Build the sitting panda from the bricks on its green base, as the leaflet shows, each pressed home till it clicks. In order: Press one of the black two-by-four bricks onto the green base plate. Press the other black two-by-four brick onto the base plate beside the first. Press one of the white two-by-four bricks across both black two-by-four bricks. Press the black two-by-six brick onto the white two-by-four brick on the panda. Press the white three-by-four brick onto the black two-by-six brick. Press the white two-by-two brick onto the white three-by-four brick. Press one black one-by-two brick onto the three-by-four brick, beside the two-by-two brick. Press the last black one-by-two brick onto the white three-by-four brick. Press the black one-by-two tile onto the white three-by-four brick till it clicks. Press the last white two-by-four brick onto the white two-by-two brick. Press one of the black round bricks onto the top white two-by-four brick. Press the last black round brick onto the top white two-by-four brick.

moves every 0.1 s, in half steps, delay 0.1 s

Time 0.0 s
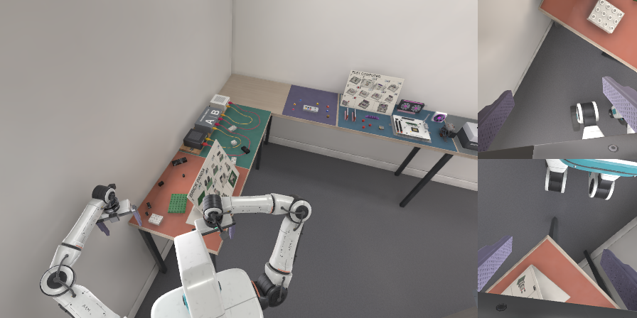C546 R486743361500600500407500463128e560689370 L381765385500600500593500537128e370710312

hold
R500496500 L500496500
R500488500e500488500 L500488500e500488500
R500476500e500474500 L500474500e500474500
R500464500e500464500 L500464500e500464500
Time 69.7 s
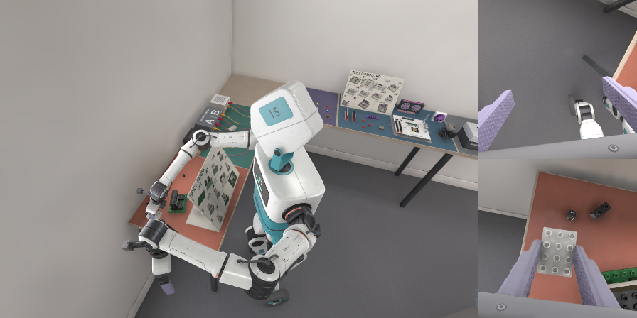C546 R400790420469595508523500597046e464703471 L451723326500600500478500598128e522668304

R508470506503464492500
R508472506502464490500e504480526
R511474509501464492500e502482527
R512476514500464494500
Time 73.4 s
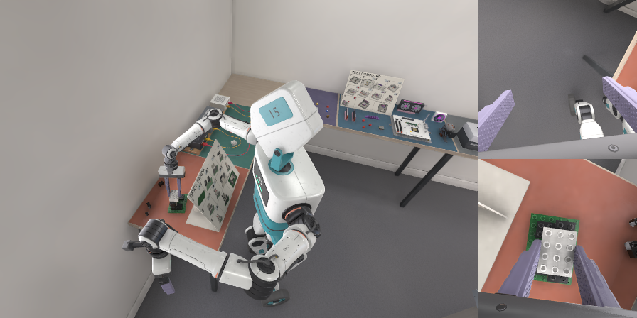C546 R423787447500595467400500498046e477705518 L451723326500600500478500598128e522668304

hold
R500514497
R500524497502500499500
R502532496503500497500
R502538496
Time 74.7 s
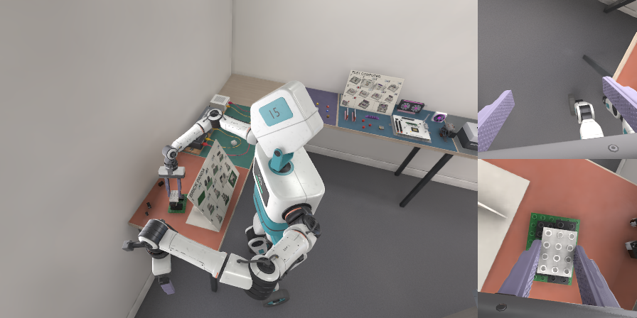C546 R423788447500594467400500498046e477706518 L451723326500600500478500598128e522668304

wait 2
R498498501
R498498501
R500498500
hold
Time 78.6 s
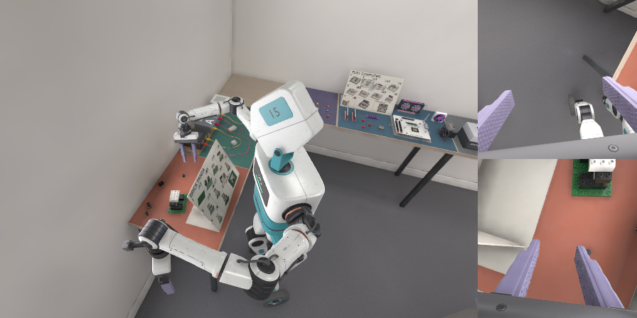C546 R441768498510595472402514511051e504700542 L451723326500600500478500598128e522668304

R556510592514524488500
R557512591514524488500
R557516588512524492500
R560520585513524497500
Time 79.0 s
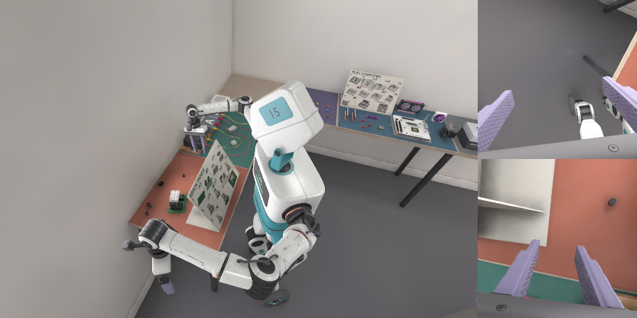C546 R454770519514597478407520531051e517702547 L451723326500600500478500598128e522668304

R563524583514524498500
R563526583514526498500
R564528580513526500500e576514506
R564528577513524502500e581518502
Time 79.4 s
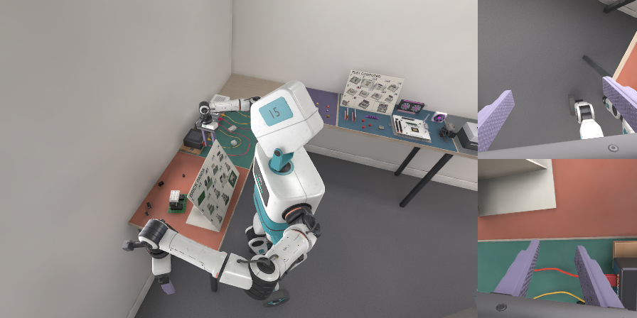C546 R468775537511598486415517550051e533705551 L451723326500600500478500598128e522668304

R564532577511524504500
R565534576511526504500
R565534576511526506500
R564534574511526506500e570508487
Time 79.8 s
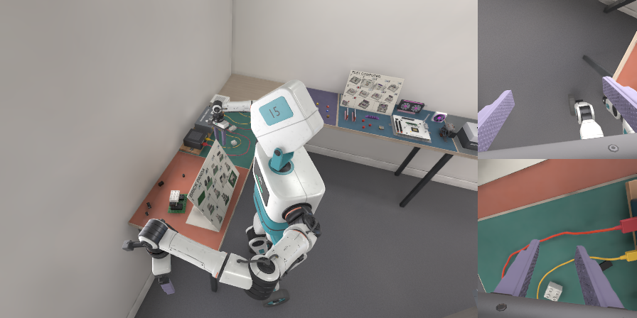C546 R483783554506600492426509567051e551707551 L451723326500600500478500598128e522668304

R564536574510526505500e561512485
R563536573510524505500e551508485
R556534565508516503500e539504487
R547528555504508502500e526504491
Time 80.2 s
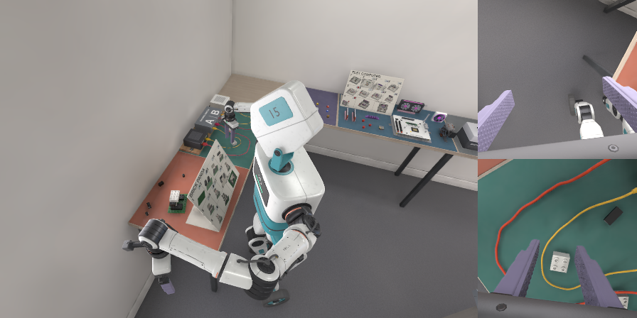C546 R495790569501600498439502579051e565709547 L451723326500600500478500598128e522668304

R530522538e512506495
R517516523502502499500
R508508509
hold
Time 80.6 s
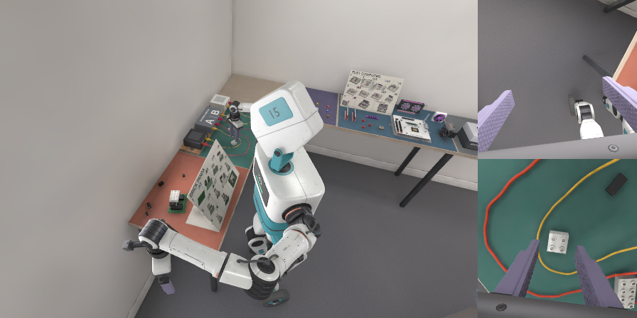C546 R503795578500600500442500582051e568710546 L451723326500600500478500598128e522668304

R500500500
hold
R500502500
R499510498
R497520500
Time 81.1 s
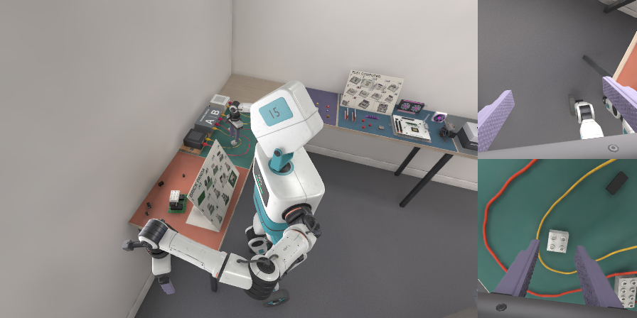C546 R503795578500600500442500582051e568710546 L451723326500600500478500598128e522668304

R496534501
R497542500498500501460
R499534498500500503460e493516501
R500522500501500502460
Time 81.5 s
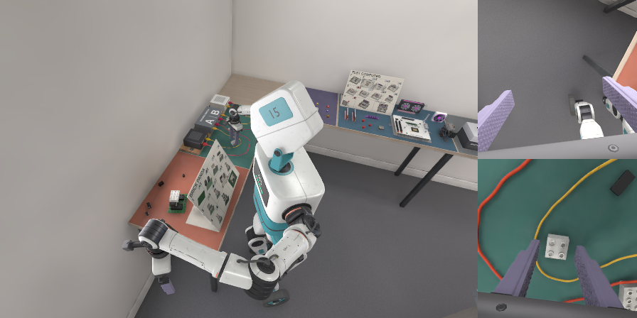C546 R502802578500600500442501582051e566711547 L451723326500600500478500598128e522668304

R500510500500500500460
R500504500500500500469
hold
hold
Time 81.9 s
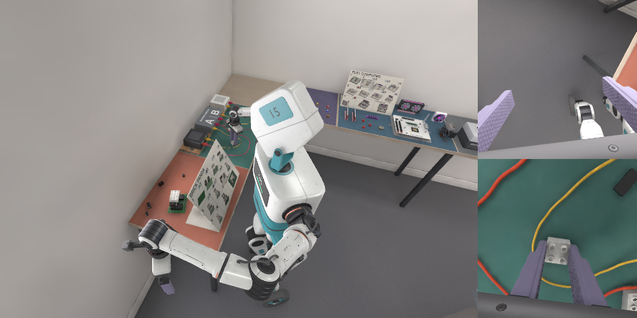C546 R502805578500600500442500582030e566713547 L451723326500600500478500598128e522668304

hold
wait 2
R500488500
R500470500
R500452497
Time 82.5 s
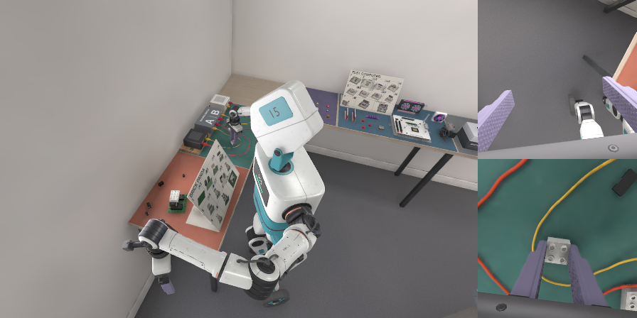C546 R502803578500600500442500582030e566712547 L451723326500600500478500598128e522668304

R496442495e507488499
R480442480e498494501
R462448465499502498500
R446448446497506500500
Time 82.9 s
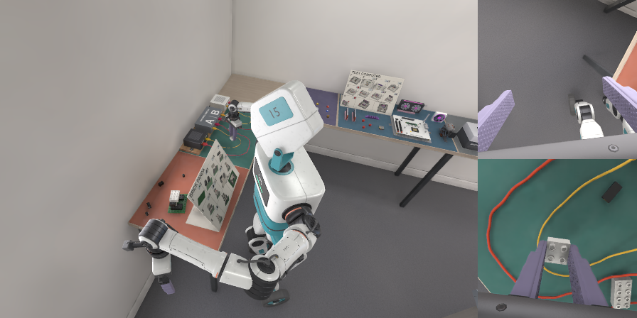C546 R499790575499600500443500582030e568710546 L451723326500600500478500598128e522668304

R440446433496510498500
R439446426494514500500e458496512
R438450422492516499500e457504511
R441454419492514499500e451502511
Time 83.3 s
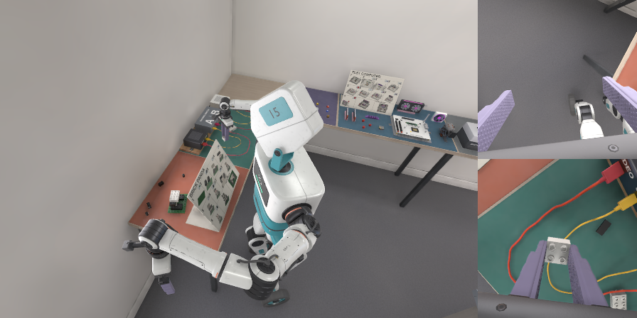C546 R486779560500600497450503587030e561707549 L451723326500600500478500598128e522668304

R444456416493514498500
R444458414493516498500
R447462411492516499500
R450466408493514498500
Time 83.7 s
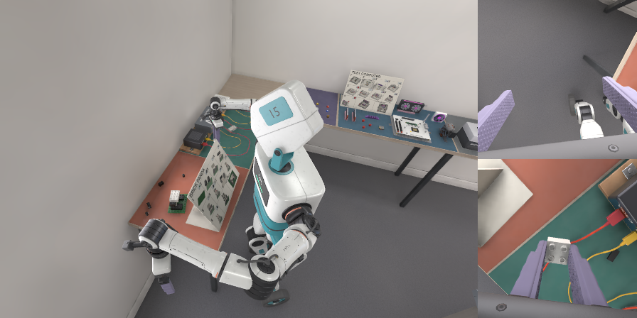C546 R473769541501600492460508591030e549707551 L451723326500600500478500598128e522668304

R452470407494514500500
R452474404496516498500
R453478403497516500500
R453484403499516498500
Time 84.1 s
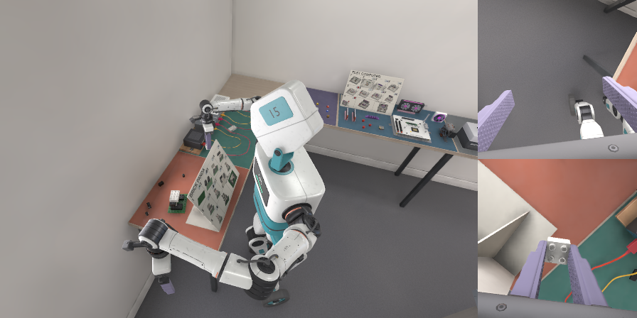C546 R462762520501599488471511595030e535704551 L451723326500600500478500598128e522668304

R455488402500514500500
R455494402502514499500
R455500402504516499500
R452506404506516500500
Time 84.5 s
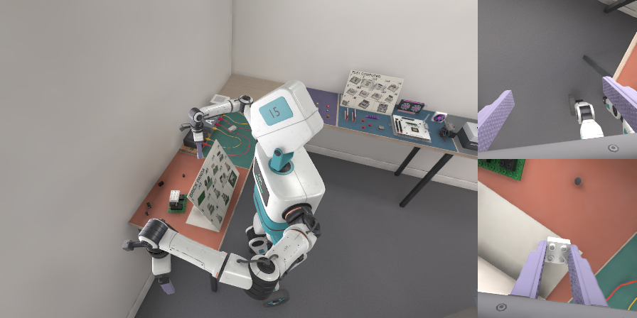C546 R452760498501599490482510598030e516702547 L451723326500600500478500598128e522668304

R452510404506516500500e410484451
R452516407506514500500
R449520410507514502500
R447528411507512502500
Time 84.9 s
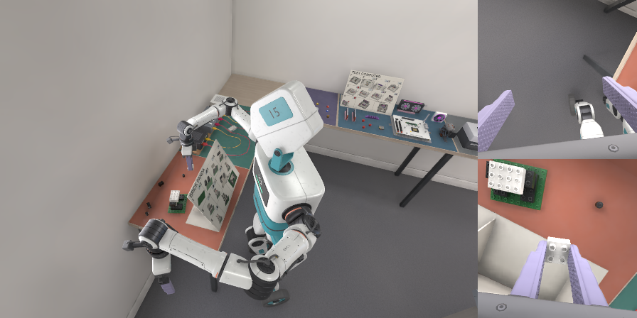C546 R442763477500600495494505600030e495699536 L451723326500600500478500598128e522668304

R444532414504506502500
R442536418504502502500
R442540423
R445542434503500503500
